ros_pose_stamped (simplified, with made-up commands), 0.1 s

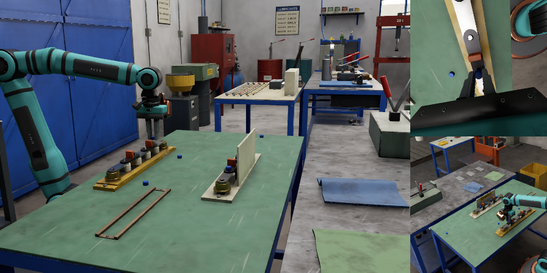R 415 118 87, 0 0 -100, -100 -9 0, 17. Base. Camera 1164 -1110 429, -38 89 -24, 92 39 -2
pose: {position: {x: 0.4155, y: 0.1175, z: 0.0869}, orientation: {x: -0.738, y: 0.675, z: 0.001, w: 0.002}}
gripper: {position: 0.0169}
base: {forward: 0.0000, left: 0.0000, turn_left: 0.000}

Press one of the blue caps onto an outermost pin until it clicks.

pose: {position: {x: 0.4146, y: 0.1178, z: 0.0729}, orientation: {x: -0.738, y: 0.675, z: 0.001, w: 0.001}}
gripper: {position: 0.0088}
